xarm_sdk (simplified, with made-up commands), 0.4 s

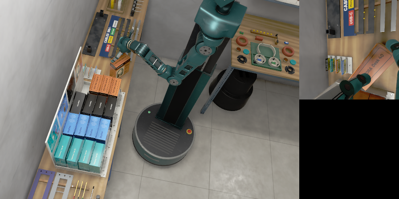R 84 -473 213, -17 -50 -85, 27 80 -53, 116, tips 0 35 135, 71 41 153, -71 41 153. Base. Camera 1152 6 1594, -52 -10 -85, -42 90 15
arm.set_servo_cartesian([83.6, -473.1, 213.2, -148.0, -0.2, 161.3])
arm.set_gripper_position(667)
arm.move_thumb(0.0, 34.9, 134.9)
arm.move_index(70.9, 40.9, 152.9)
arm.move_middle(-71.0, 41.0, 152.9)
base.move(0.0, 0.0, 0.0)

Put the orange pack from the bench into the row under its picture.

arm.set_servo_cartesian([85.4, -472.7, 204.9, -147.6, 0.1, 160.8])
arm.set_gripper_position(668)
arm.move_thumb(0.0, 35.4, 134.9)
arm.move_index(70.7, 40.5, 152.7)
arm.move_middle(-71.0, 41.4, 152.8)
base.move(0.1, 0.0, 0.0)
